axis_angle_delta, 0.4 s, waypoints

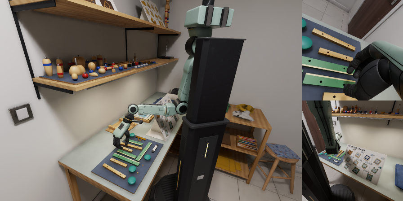R 68 480 86, 5 -9 -99, -45 89 -10, 25, tips 20 34 149, 31 78 150, 8 78 150, -13 48 80. Base. Camera -735 521 741, 89 -26 -38, -27 -96 3

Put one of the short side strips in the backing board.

position: -7.6 3.9 -1.3; rotation: 0.18 0.16 0.97 20.5; gripper: 2.5; thumb: 0.0 0.1 0.0; middle: 0.0 0.0 0.0; ring: 0.0 0.0 0.0
base: 0.0 0.0 0.0
